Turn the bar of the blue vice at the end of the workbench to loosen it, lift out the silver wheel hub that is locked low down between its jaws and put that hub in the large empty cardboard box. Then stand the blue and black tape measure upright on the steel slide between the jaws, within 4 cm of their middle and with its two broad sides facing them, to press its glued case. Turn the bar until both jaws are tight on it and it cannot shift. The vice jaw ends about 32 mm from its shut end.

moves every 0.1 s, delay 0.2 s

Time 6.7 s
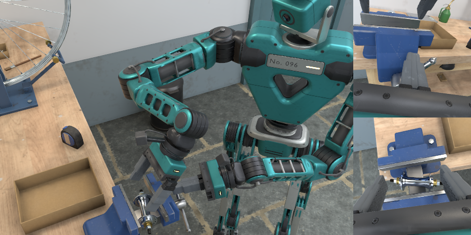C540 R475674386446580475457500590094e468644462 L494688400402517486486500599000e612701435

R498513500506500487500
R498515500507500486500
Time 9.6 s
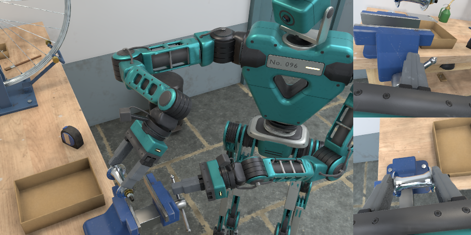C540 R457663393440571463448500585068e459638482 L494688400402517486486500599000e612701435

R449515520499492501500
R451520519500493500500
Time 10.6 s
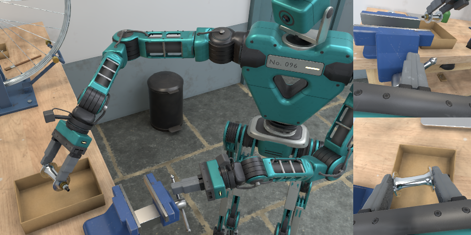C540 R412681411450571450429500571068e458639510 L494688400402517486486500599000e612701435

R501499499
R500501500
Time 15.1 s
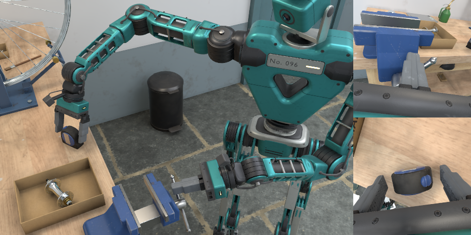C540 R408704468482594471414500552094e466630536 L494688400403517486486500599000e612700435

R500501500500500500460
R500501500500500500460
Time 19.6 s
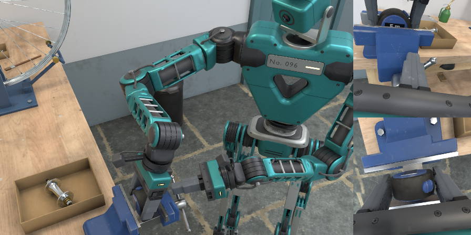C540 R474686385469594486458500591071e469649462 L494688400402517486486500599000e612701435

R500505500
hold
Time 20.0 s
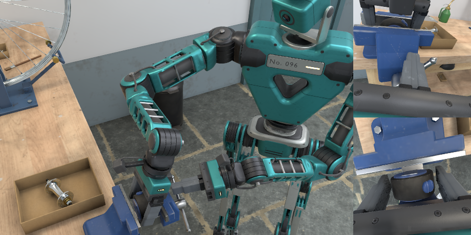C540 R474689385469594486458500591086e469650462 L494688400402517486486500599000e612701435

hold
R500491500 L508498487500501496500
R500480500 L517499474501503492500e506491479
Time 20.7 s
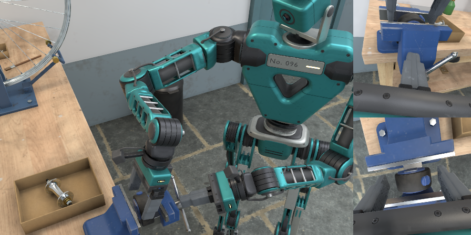C540 R474679385469594485457500590086e469645461 L501693387404525490489500599000e616698427

Le512491480
R500499500500500500508 L500500501e511489481
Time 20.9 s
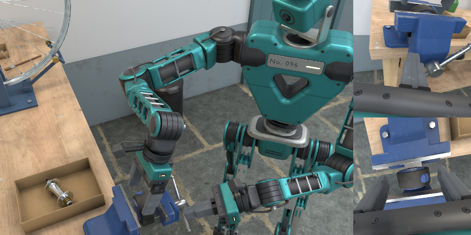C540 R474678385468594485457500590086e469645461 L502694385404525489489500599000e619697422

R504491503498499504500 L500517501
R509479508496496509500 L499539503
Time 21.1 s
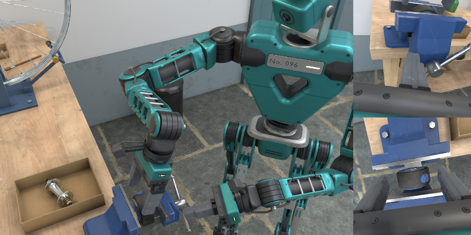C540 R474678385468594485457500590086e469645461 L502694385404525489489500599000e622694418

R512472512494493511500 L494544517
R513472515493492512500e491485513 L487533533
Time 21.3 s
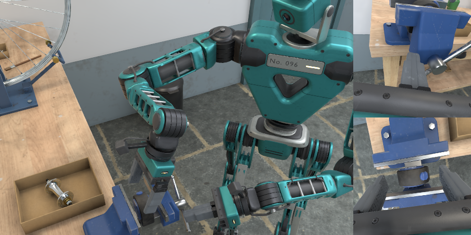C540 R476673387463591481454500589094e468644462 L502703386404525489489500599000e623695419

R511474519493491511500e490483516 L480518548
R509475522493490510500e488487521 L479498554
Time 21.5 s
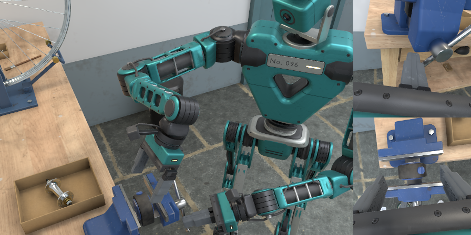C540 R479667390456586473449500586094e466640465 L499708390403523488488501599000e621697424

R509475524493489509500 L483475544e482509529
R509475526494488508500 L486456534e483500513
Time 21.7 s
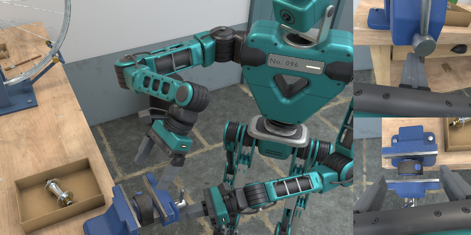C540 R481662394452580465442501582094e464637469 L496708398404523486486501599000e617701432

R506478524495490507500 L495442505e485493499
R505485517496492505500 L503442482e489490488
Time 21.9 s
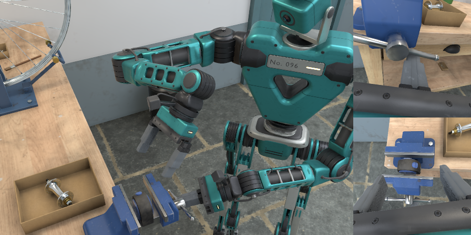C540 R483656400450575457435501576094e462636474 L494703405405527488487500599000e615702436

R504490510497495503500 L510454464
L516477451
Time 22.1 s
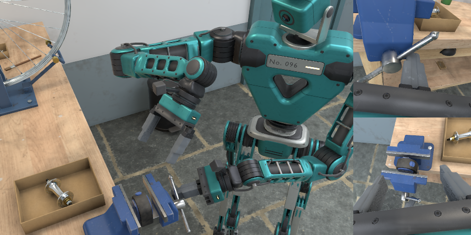C540 R484653404450572451430500572094e460635478 L495695403405529490489499599000e613701434

L518514452
L516534455
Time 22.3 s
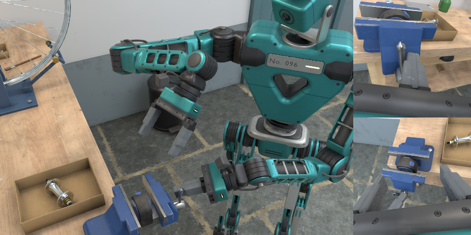C540 R485651405450570449429500571094e460634480 L497690396404527492492498600000e614698428

L508550479
L499553505e504508512
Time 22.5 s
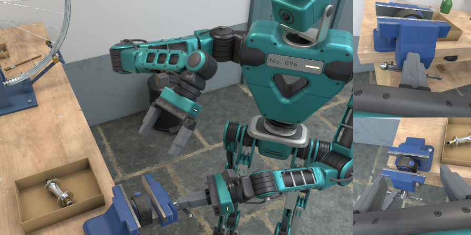C540 R485651405450570450429500571094e460634479 L499695387403524492491499600000e617697425

L491545527
L485531543e492512529
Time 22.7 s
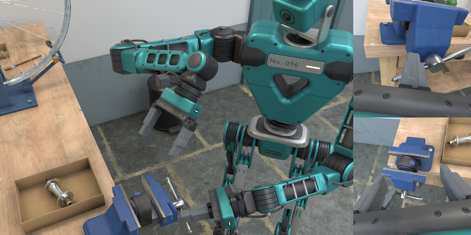C540 R485651405450570450429500571094e460634479 L498703388403521490489500599000e617698427

L482502547e490508524
L481477546e489502513
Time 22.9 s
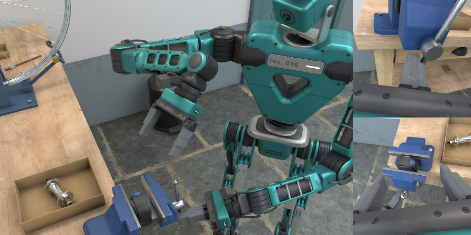C540 R485652404450571450429500571094e460634479 L496709394403522487487500599000e616700432

L486459534e488497503
L492439511e486492496
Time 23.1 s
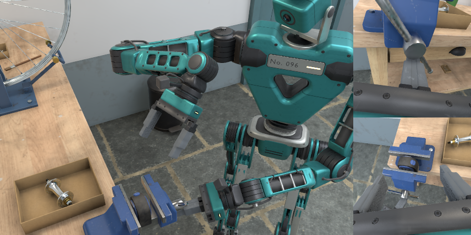C540 R485652404450571450429500571094e460634479 L493708401404526487487499599000e614701435

L502442485
L509449465498501505500
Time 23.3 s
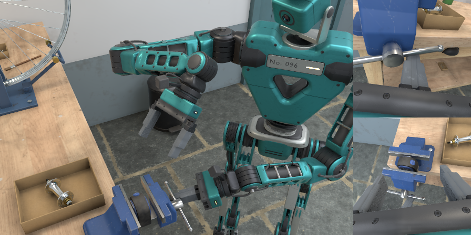C540 R485652404450571450429500571094e460634479 L493700404405530489488499599000e612701435

L515477452
L518513451
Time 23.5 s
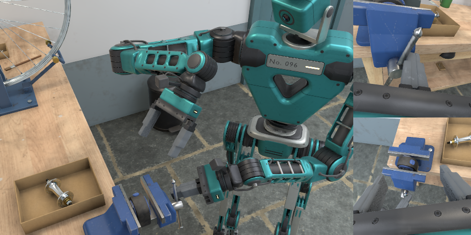C540 R485651405450571450429500571094e460634479 L494690398404527490489499599000e612698429

L515533458
R500501498 L509551478e511503498
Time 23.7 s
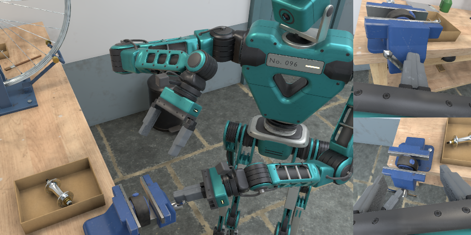C540 R485651405450571450429500571094e460634479 L497691390404525492491498600000e615696424

L499552506e504508511
L491549527e496513522
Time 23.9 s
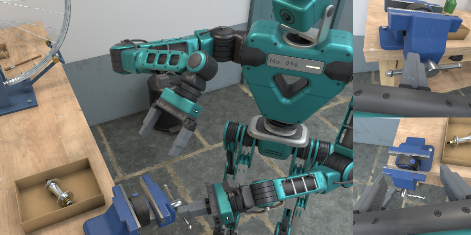C540 R485651405450571450429500571094e460634479 L498699386403522491490499599000e617696423

L485530542
L482504549e487510530
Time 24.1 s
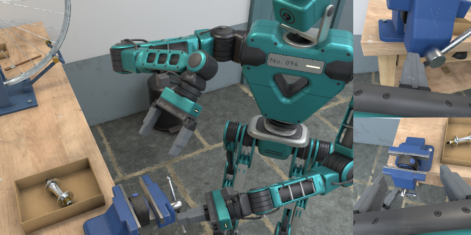C540 R485652405450571450429500571094e460634479 L496707390403522488488500599000e616698427

L482475543e488501515
R500499502 L485456534e487496504
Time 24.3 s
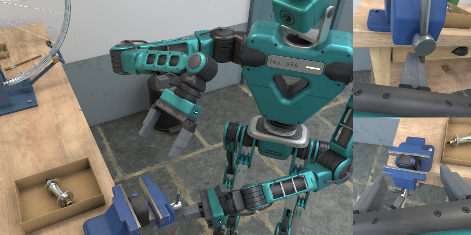C540 R485652404450571450429500571094e460634479 L493708397404523486486500599000e614700433

L493442510e490491488
L501441485e497485472
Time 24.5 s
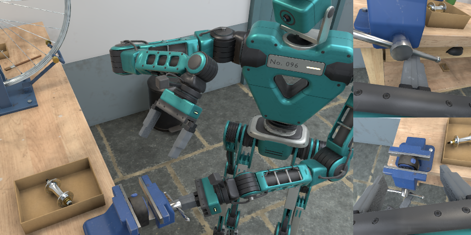C540 R485652404450571450429500571094e460634479 L491704403405528487487499599000e612700435

L509452465e505482464
L516478451e514483465
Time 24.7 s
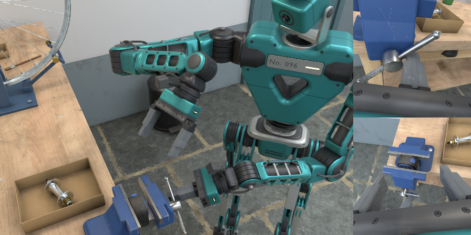C540 R485652405450571450429500571094e460635479 L492695401405528489489498599000e612698430

L518515453
L516534457
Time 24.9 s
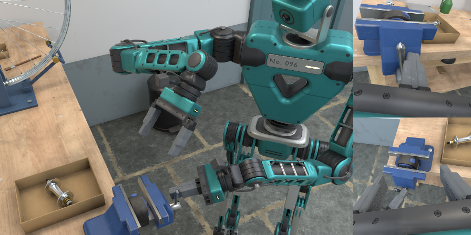C540 R485651405450571450429500571094e460634479 L494690394404526492491498600000e614695423

L509549480
L500554505
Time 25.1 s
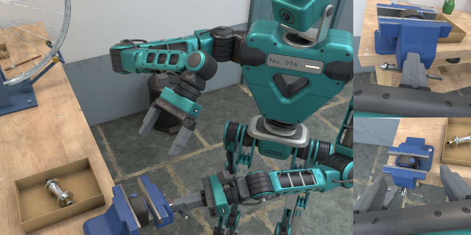C540 R485651405450571450429500571094e460634479 L496695386403524491490499600000e617693419

L491546527
L485533543
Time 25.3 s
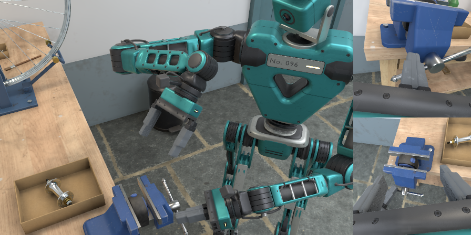C540 R485651405450571450429500571094e460634479 L496703387403521489489500599000e616695422

R499500500 L482502548
L481477547e484505524
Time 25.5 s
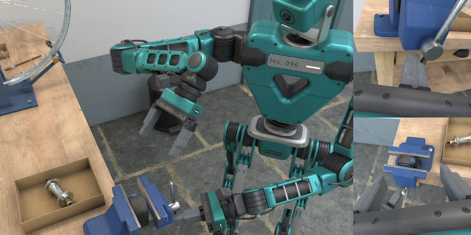C540 R485652404450571450429500571094e460634479 L493709393403522487487500599000e615698428

L486459534
L492439510
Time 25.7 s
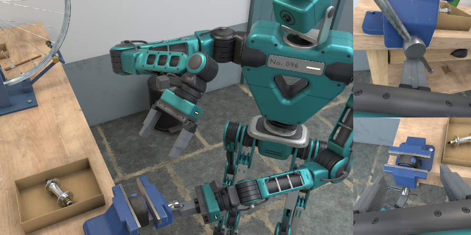C540 R485652404450571450429500571094e460634479 L491708400404526487486499599000e612700434

L502444484
L509450464
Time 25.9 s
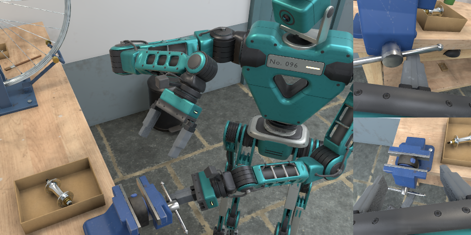C540 R485652405450571450429500571094e460634479 L490700402405530488487499599000e610699434

L515479452
L518512450
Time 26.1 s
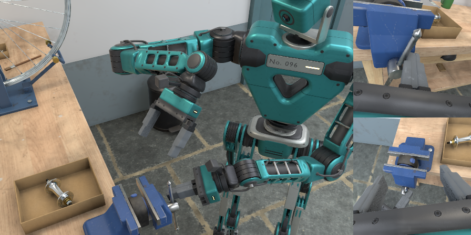C540 R485651405450571450429500571094e460634479 L491690397404528491490498599000e610696428

L515532457
L509551478
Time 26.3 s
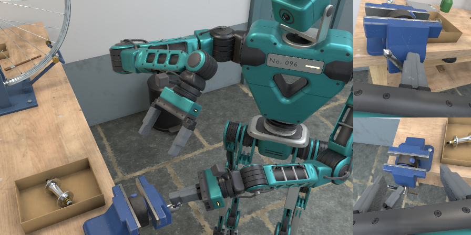C540 R485651405450570450429500571094e460634479 L494691389404525492491498600000e612694423

L498552507e502509511
L491548528
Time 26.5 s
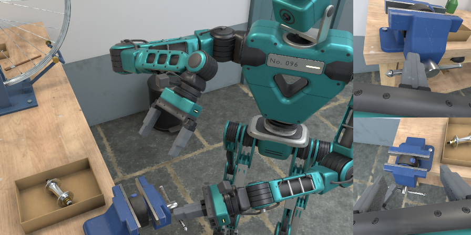C540 R485651405450571450429500571094e460634479 L495699384403523490490499599000e614694423

L485530542
L482504549e488510528
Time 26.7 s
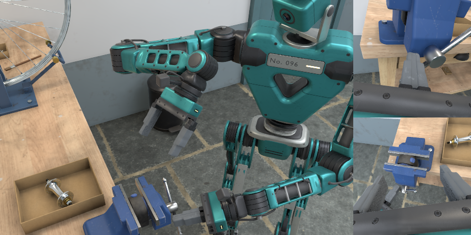C540 R485652405450571450429500571094e460634479 L493707389403522488488500599000e613696426

L482475544e487503518
L485456534e486498510
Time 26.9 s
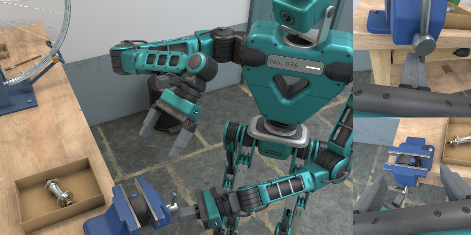C540 R485652404450571450429500571094e460634479 L491709395404523486486500599000e611699432

L493442509e486493500
L501441485
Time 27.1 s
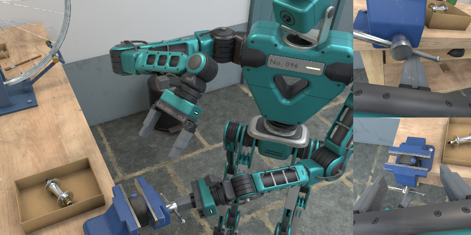C540 R485652404450571450429500571094e460634479 L489704402405528487487499599000e609699435

L509452465
L516477450
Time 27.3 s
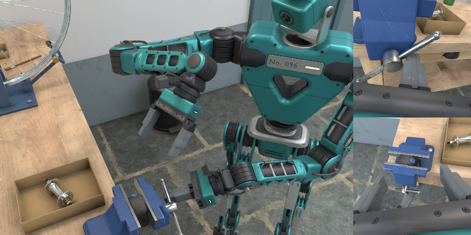C540 R485652405450571450429500571094e460634479 L489695400405529490489498599000e608698433

L517508452
L515520456
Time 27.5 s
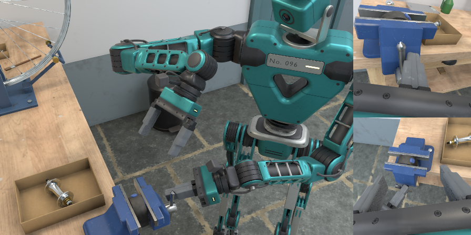C540 R485651405450571450429500571094e460634479 L491690393404527492491498600000e609695426

L509528475
L505523488
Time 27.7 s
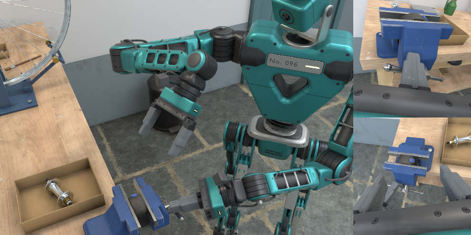C540 R485652405450571450429500571094e460634479 L494693384404525491490499599000e611693423

L503515495
hold
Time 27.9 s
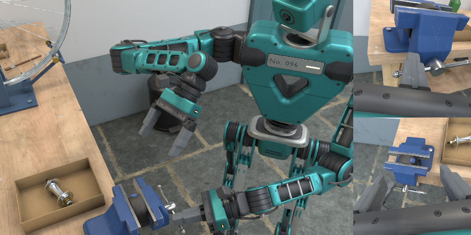C540 R485652405450571450429500571094e460634479 L495698382403524490489499599000e612693422

hold
hold
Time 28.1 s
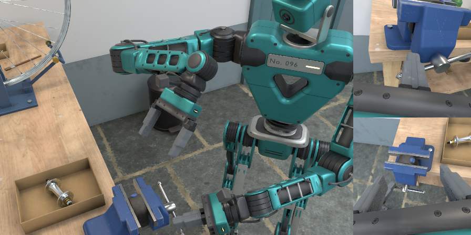C540 R485652405450571450429500571094e460634479 L495699381404524489489500599000e612694423

L501503500
L501504500
L500507500e502499498
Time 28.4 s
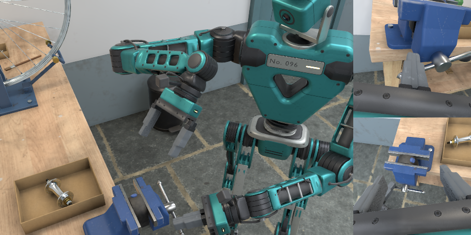C540 R485652405450571450429500571094e460634479 L495699381404524489489500599000e612694423

L500508500
L500509500
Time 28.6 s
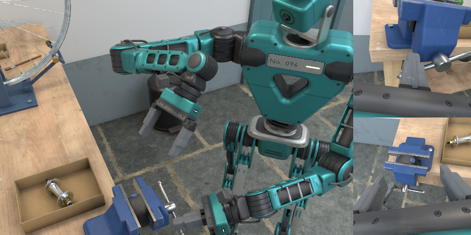C540 R485651405450571450429500571094e460634479 L495700381404524489489500599000e612694422

L500509500
L500510501
